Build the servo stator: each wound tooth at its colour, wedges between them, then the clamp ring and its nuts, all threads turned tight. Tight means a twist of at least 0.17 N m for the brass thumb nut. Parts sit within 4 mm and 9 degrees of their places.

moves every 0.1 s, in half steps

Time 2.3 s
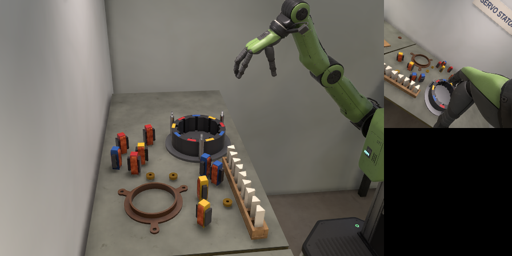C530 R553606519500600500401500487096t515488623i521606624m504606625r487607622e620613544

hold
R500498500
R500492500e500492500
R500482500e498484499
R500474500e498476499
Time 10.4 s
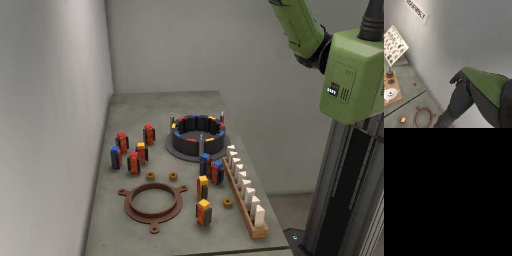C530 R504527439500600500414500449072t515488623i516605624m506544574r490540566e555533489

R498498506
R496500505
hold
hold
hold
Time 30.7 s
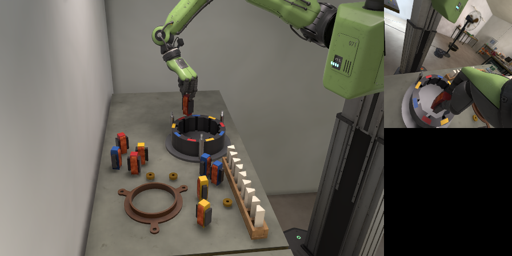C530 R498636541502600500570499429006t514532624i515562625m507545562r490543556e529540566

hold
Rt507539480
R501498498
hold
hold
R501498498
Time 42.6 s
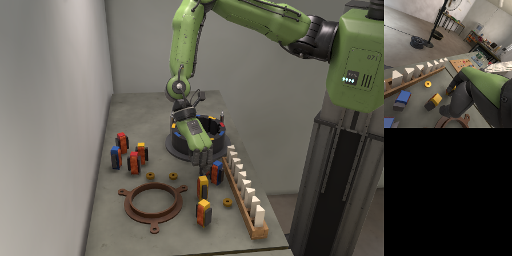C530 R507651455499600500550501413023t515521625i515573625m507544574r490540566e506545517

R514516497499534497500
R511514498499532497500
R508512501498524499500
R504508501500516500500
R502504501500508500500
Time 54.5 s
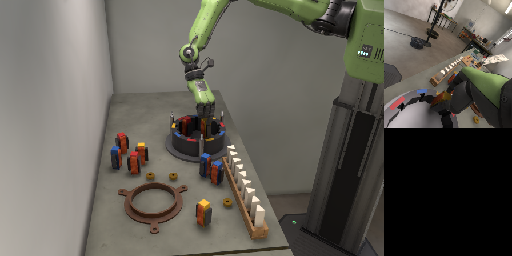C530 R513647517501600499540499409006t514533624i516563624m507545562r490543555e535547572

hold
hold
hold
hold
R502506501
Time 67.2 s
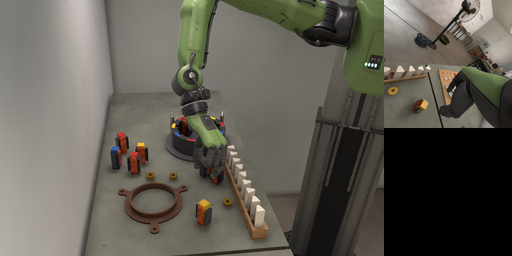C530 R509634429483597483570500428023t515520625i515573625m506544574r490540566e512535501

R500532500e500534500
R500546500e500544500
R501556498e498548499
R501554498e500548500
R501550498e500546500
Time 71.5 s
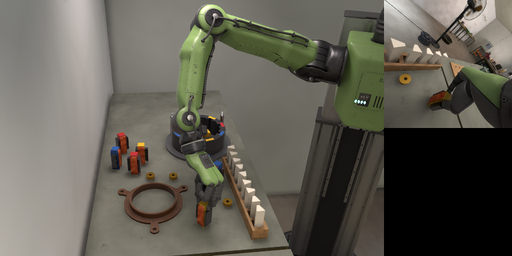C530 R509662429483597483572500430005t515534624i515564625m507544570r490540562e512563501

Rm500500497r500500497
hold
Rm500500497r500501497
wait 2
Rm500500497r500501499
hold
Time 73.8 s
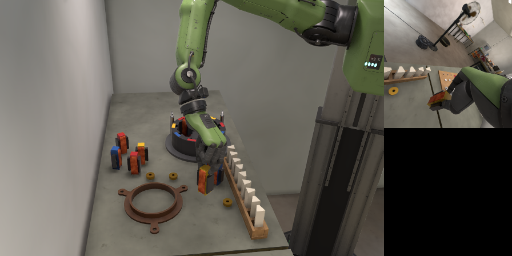C530 R509632429484597482572499430006t515534624i515564625m507545562r490543556e512534501

R503478503e498478499
Re500494500
hold
R499498497
hold
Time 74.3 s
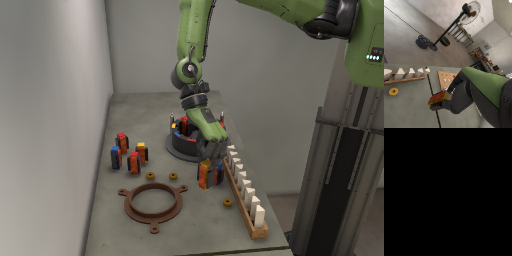C530 R509629430483597483572500430006t515534624i515564625m507545562r490543556e512531501

hold
B500500505
B500500520
B500500538
R504498495 B499500550
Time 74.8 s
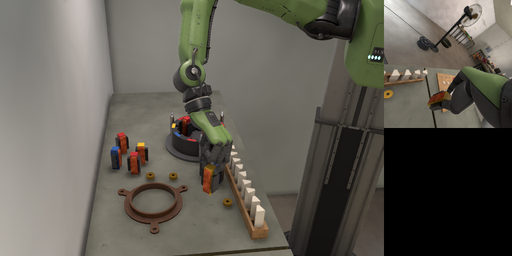C530 R513629423484597481575500434006t515534624i515564625m507545562r490543556e512531494

B499500549
B500500540
B500500520
B493500504
R497498503 B480500497
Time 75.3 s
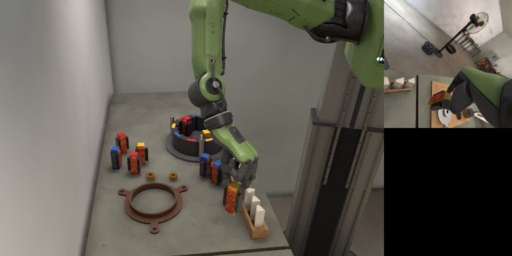C530 R524630409486597481582500443006t515534624i515564625m507545562r490543556e515530481

B465500502
B452499508
B445499509
B442499508
B444498506
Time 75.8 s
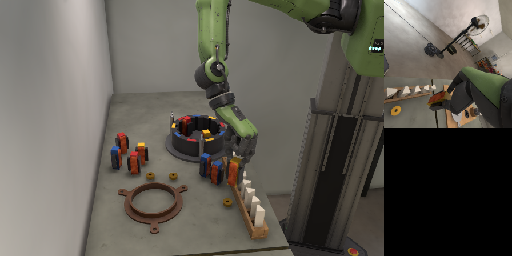C530 R528629432486597480581500442006t515534624i515564625m507545562r490543556e520531507

B451498506
B463498504
B478498502
B493498499
B501498488
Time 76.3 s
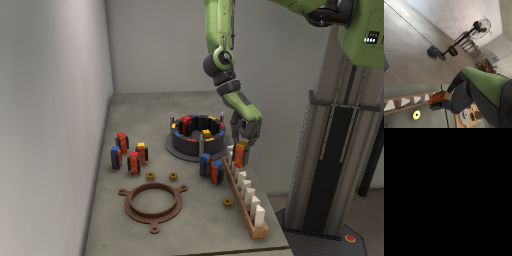C530 R534629451486597480582500443006t515534624i515564625m507545562r490543556e525531522

B502498473
R497500501 B500498458
B499498446
B499498436
B500498429
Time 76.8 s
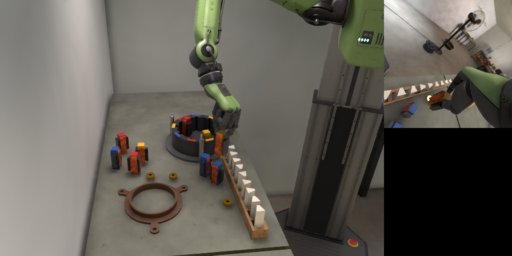C530 R520629470483597482572500431006t515534624i515564625m507545562r490543556e522531541

R500500496 B501498426
B500498425
B500498428
B500498433
B500498441
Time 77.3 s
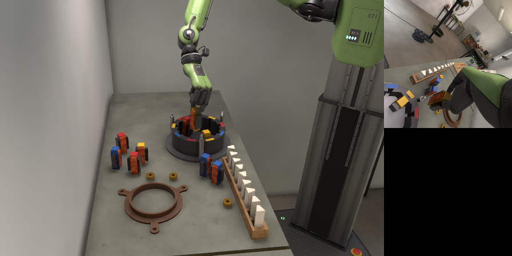C530 R504630507479597487551500414006t515534624i515564625m507545562r490543556e525531575

B499498451
R502498494 B499498463
B499498477
hold
R501496496
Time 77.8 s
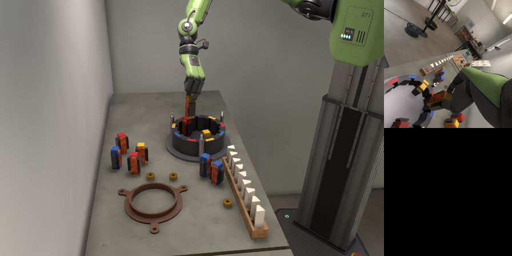C530 R500629524478597490540500409006t515534624i515564625m507545562r490543556e530531590

hold
hold
hold
hold
R499492502500492500500 B500500500
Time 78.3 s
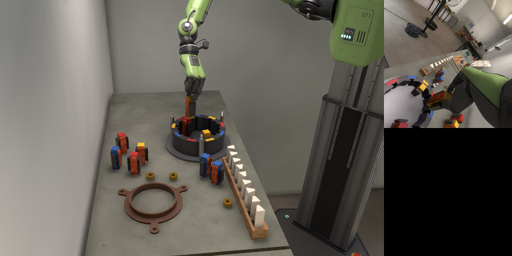C530 R501629524478597490541500409006t515534624i515564625m507545562r490543556e530531589

R496486505502482501500
R493482508502474501500
R492480510502468501500
R493478512500466500500
R493476512500466500500
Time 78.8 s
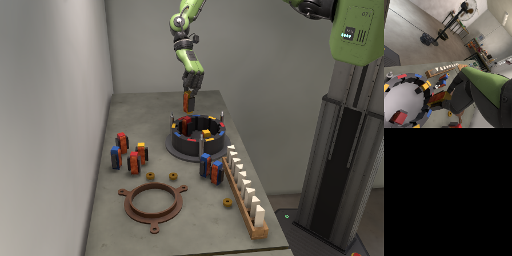C530 R499625526480597486561501421006t515534624i515564625m507545562r490543556e529528586

R491476514502466501500
R491476514503466499500
R491476512503466499500
R492476510500466500500
R491476512500466500500
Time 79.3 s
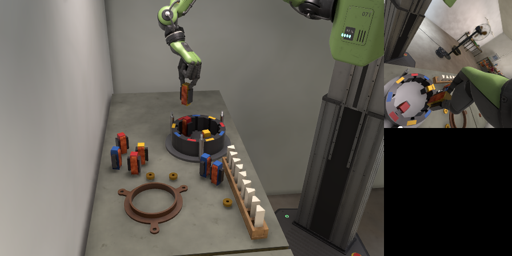C530 R497619529486597481583501444006t515534624i515564625m507545562r490543556e528527579

R491474512501466498500
R490476509501466498500
R490476509501466498500
R489476507501466498500
R490478505501468498500
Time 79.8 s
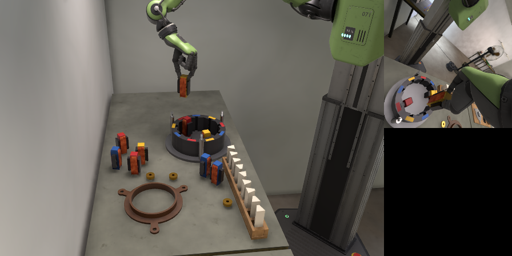C530 R494613532494597478596500473006t515534624i515564625m507545562r490543556e527527570

R492482504501474498500
R495488502501484498500
R497492501500492500500
hold
hold
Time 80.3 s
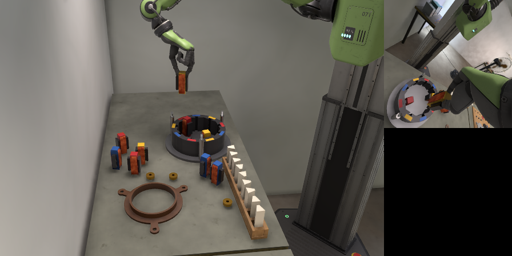C530 R493611533498597477599499487006t515534624i515564625m507545562r490543556e526528565

hold
hold
R501500498e502506501
R501510498e502516501
R500524500e500528500
R500538500e500536500
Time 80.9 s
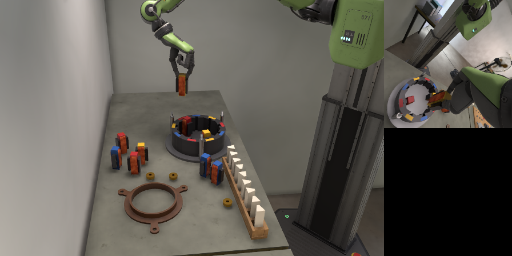C530 R493614533498597477599499487006t515534624i515564625m507545562r490543556e526531565

R500548500e498544499
R502548501e500546500
R501544498e500544500
R501540498e500542500
R501540498e500544500
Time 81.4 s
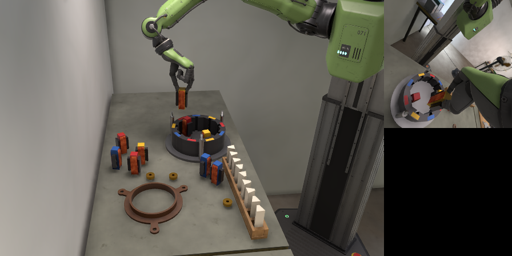C530 R493627533498597477599499487006t515534624i515564625m507545562r490543556e526543565

R500542500e500544500
R500544500e500544500
R500542500e500544500
R501540498e500542500
R501536498e502542501
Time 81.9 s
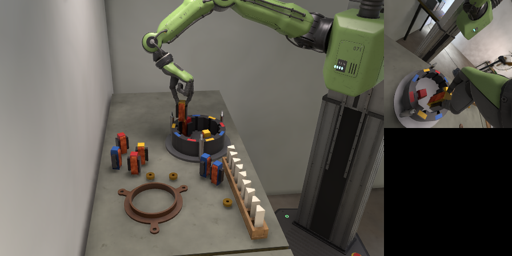C530 R493639533498597477599499487006t515534624i515564625m507545562r490543556e526556565

R503526499e502536501
R502514501e504524501
hold
R502498501
Rt506537481
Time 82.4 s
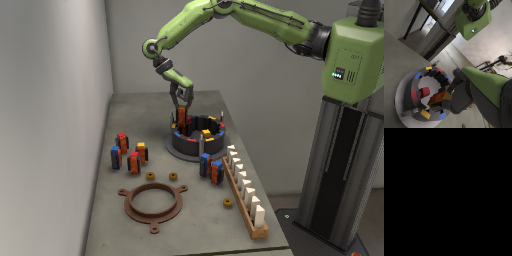C530 R493643533498597477599499487006t515534624i515564625m507545562r490543556e526561565

hold
hold
hold
hold
R501500498
R501502498
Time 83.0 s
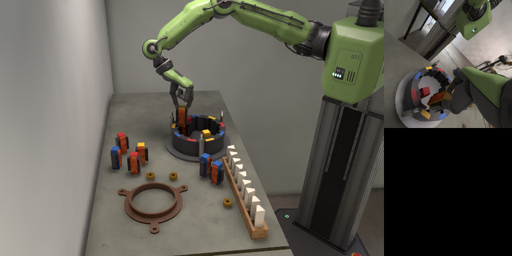C530 R493643533498597477599499487006t515533624i515564625m507545562r490543556e526561565

R502504501e500508500
R502506501e501510503
R500506500e502512501
R500504500e502512501
R501506498e500510500
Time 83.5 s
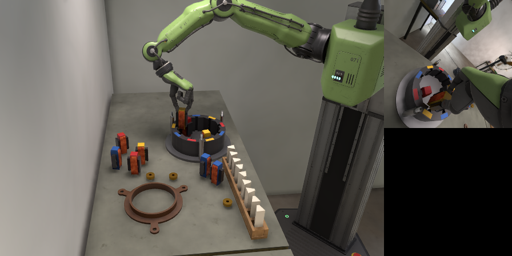C530 R493646533498597477599499487006t515533624i515564625m507545562r490543556e526563565

R503506499e500510500
R502506501e502512501
R502506501e502512501
R500506500e500510500
R500506500e500508500
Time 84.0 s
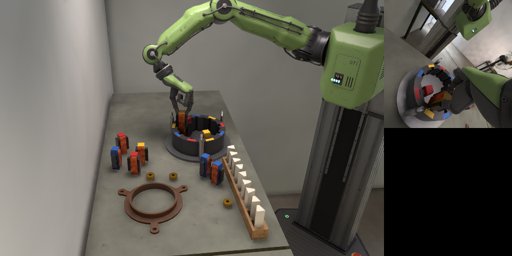C530 R493648533498597477599499487006t515533624i515564625m507545562r490543556e526566565

R502504501e500510500
R503504499e500506500
Re500504500
hold
R502498501
hold
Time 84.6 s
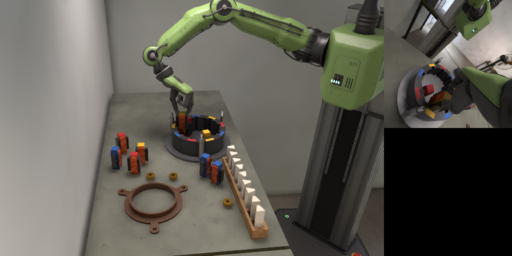C530 R493649533498597477599499487006t515533624i515564625m507545562r490543556e526567565

hold
R500502500e500506500
R500516500e500520500
R500532500e500534500
R500540500e500540500
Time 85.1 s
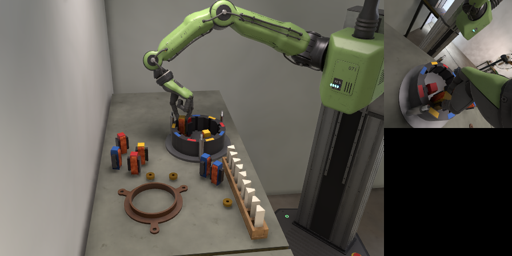C530 R493653533498597477599499487006t515533624i515564625m507545562r490543556e526571565

R500538500e500540500
R503526499e502534501
R503510499
hold
hold
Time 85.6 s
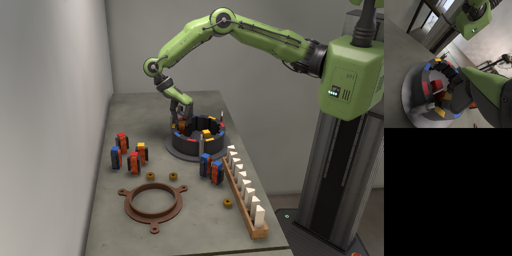C530 R493659533498597477599499487006t515534624i515564625m507545562r490543556e526577565

hold
Rt505535483i507465481
Rt502518494i503482494
R500500500t500499500i500501500
Rt500498500i500502500
Rt500497500i500503500
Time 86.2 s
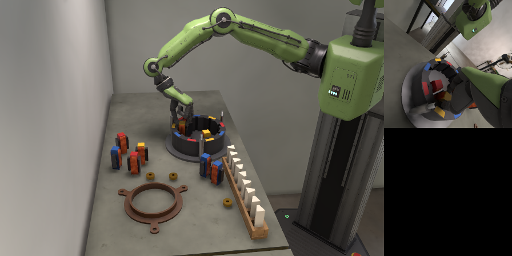C530 R493659533498597477599499487009t515532624i515566625m507545562r490543556e526577565

Rt500497500i500503500
Rt500497500i500503500
Rt500497500m500500501
Rt500496500i500499500m500499505r500498505
Ri500499500m500499506r500497506
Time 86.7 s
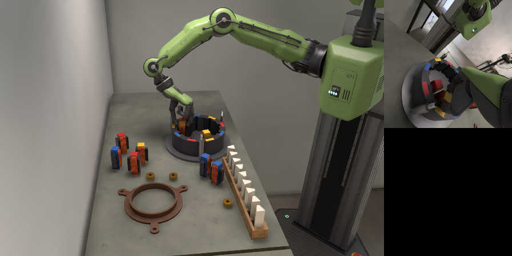C530 R493659533498597477599499487014t515528624i515569625m507545563r490543556e526577565

Rm500500506r500498506
Rm500500505
Rm500500502
Rm500499501
R500496500r500500501
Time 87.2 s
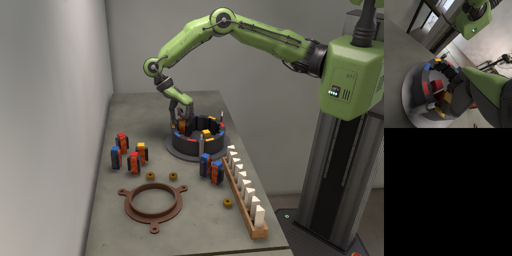C530 R493659533498597477599499487015t515526624i515568625m507544570r490540563e526577565

R500484500e500486500
R502468501m499500502r500500502e500468500
R502454501r500500502e500454500
R502446501m500500502r500500502e501452503
R502444501m500500502e501452503
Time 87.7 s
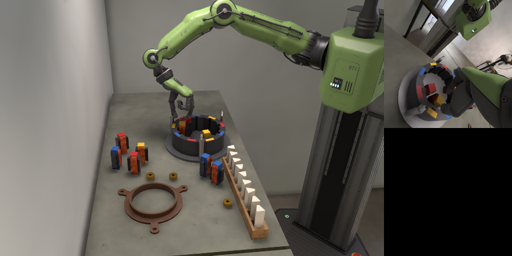C530 R493650533498597477599499487015t515525624i515568625m506543572r490540565e526568565

R502448501r500500501e502452501
R502454501e500456500
R502454501e500456500
R502454501e500456500
R502458501e500456500
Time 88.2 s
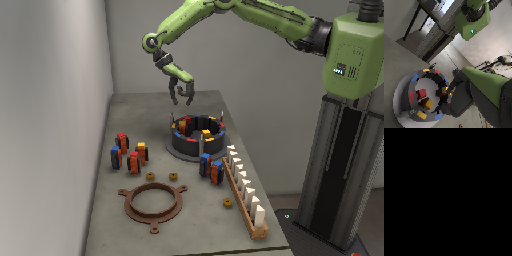C530 R493637533498597477599499487015t515525624i515568625m506543573r490540566e526555565

R500470500e498462499
R500486500
hold
R500500500
hold
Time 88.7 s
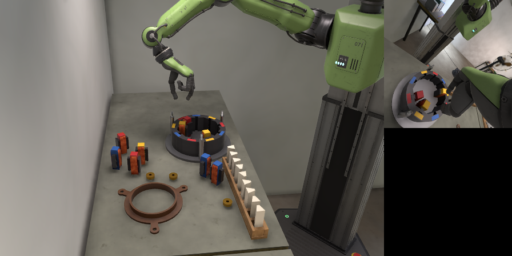C530 R493633533498597477599499487015t515525624i515568625m506543573r490540566e526551565

hold
hold
B506500504
B520500512
B535501522
R493504489 B547501530
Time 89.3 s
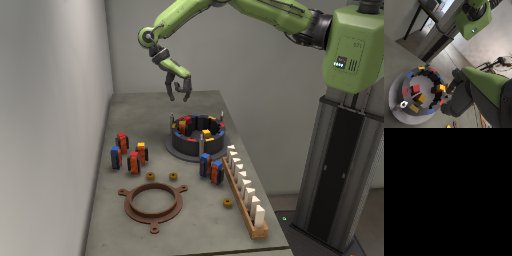C530 R489632524498597476599499490015t515525624i515568625m506543573r490540566e520551556

B554502533
B556502533
B551502531
R504498501 B541501524
B527501515
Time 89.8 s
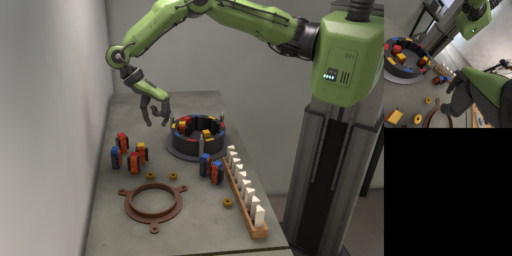C530 R474633483501597478600499502015t515525624i515568625m506543573r490540566e502551521

R504496508 B512500506
hold
hold
R503498503
hold
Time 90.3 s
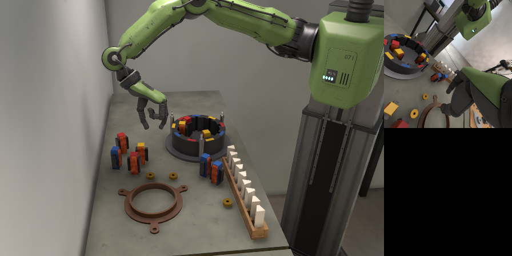C530 R473632480501597477600499502015t515525624i515568625m506543573r490540566e500551517

hold
hold
hold
R499504504499508502500t500495500i499505500
R494510504501518503500
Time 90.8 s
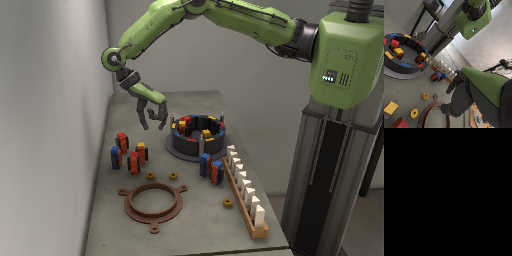C530 R472633480501597477600499500016t515525624i515569625m506543574r490540566e500551518

R492512505501528503500i500504500
R489514507500534504500m500500501
R488514508500536504500
R486514508499536502500
R483514506499536502500
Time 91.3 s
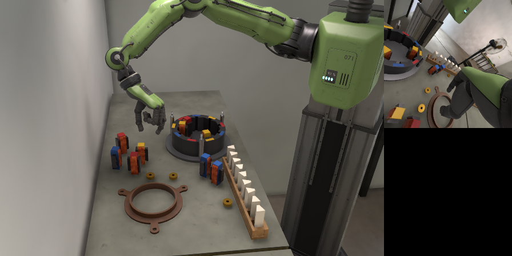C530 R469636482492597479597502474022t515521624i515573625m506543574r490540566e500551527

R480514508499536502500
R478514507500536500500
R478516509502536501500
R476514508501536503500
R474512507499536502500
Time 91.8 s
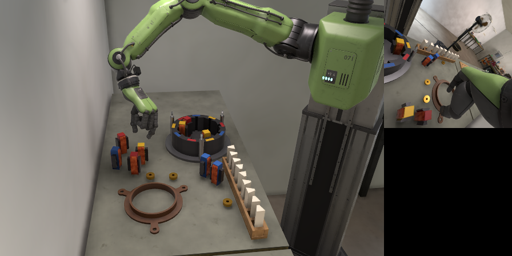C530 R463641484484597484580503441022t515521624i515573625m506543574r490540566e499553536

R473516509499536502500
R473516509499536502500
R473516509500536500500
R472514507500536500500
R473514505499536502500
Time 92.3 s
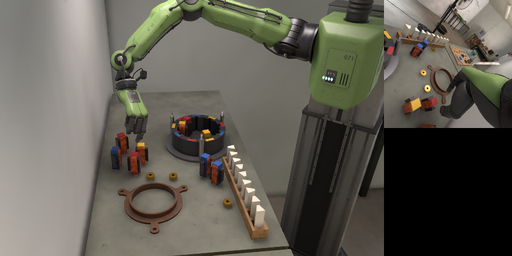C530 R456645487480597489559503419022t515521624i515573625m506543574r490540566e499557542

R475514506497536501500
R475516506497536501500
R475516506500536500500
R475516506500536500500
R475516506498536499500
